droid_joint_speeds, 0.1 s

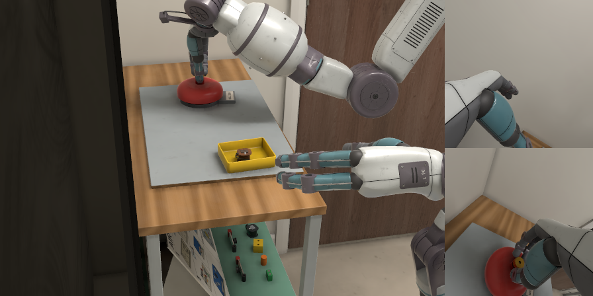R joints 37 -1 19 98 -51 -112 64, 613 -473 88, -1 1 -100, -27 -96 -1, 24, tips 22 36 153, 34 80 154, 9 79 154. L joints 9 24 11 121 63 -47 40, 628 241 241, 38 -86 -33, -92 -35 -16, 119, tips 21 13 152, 30 -130 154, 6 -130 154. Torso joints 553. Base. Camera 992 884 684, -27 -82 -51, -95 31 0

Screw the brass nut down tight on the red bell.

[-0.45, 0.33, -0.08, 0.52, 1.28, 0.60, -1.40, 0.78, -0.003, -0.009, 0.000, 0.000, 0.000, 0.000, 0.000, 0.013, 0.000, 0.01, 0.00, -0.01, -0.03, 0.00, 0.00, -0.01, 0.00, 0.000, 0.000, 0.000, 0.000, 0.000, 0.000, 0.000, 0.000, 0.000, 0.001, 0.000, 0.000, 0.00]
